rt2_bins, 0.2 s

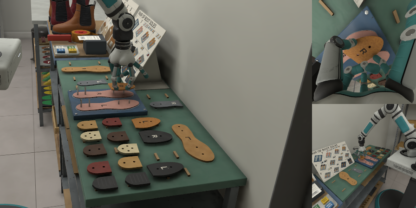R 545 150 73, 0 0 -100, 8 -100 0, 62, tips 0 -41 148, 112 -36 129, 19 30 148, -24 33 147, 20 7 94. Base. Camera 393 -1233 641, 19 89 -42, 98 -18 8

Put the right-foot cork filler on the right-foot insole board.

0 123 133 124 129 129 113 178 128 128 128 128 128 128 128 128 128 128 128 128 128 128 128 128 128 128
